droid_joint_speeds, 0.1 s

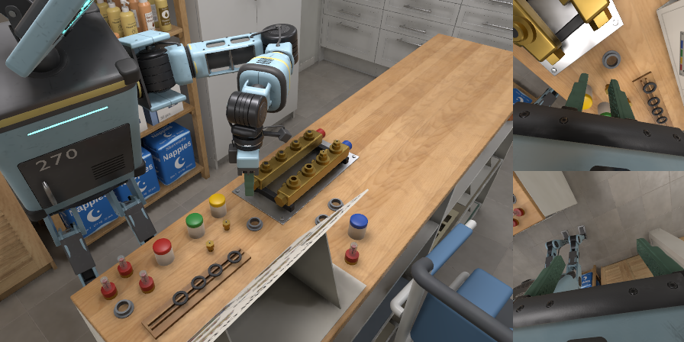R joints 39 132 6 117 -42 92 -157, 307 -394 344, 0 0 -100, 0 -100 0, 110. L joints 126 70 -101 128 -86 84 110, 394 300 105, 4 -5 -100, 80 -60 6, 32. Torso joints 440. Base. Camera 989 -93 763, -62 43 -65, 59 80 -3

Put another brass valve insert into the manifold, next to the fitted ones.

[0.02, 0.01, 0.01, -0.01, 0.01, 0.02, 0.00, 0.00, 0.00, -0.44, -0.07, 0.05, -0.04, -0.05, -0.24, 0.71, -0.005, 0.000, 0.000, 0.00]
